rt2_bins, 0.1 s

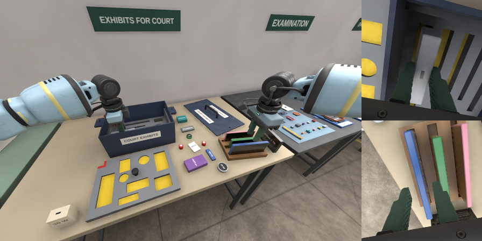R 558 -295 977, 0 0 -100, 99 12 0, 31. L 602 255 954, 0 0 -100, 95 31 0, 22. Base. Head 0 37. Camera 203 0 1318, 80 0 -60, 0 -100 0

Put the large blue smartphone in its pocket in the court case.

0 127 127 122 128 128 128 184 127 127 125 128 128 128 227 128 128 128 128 128
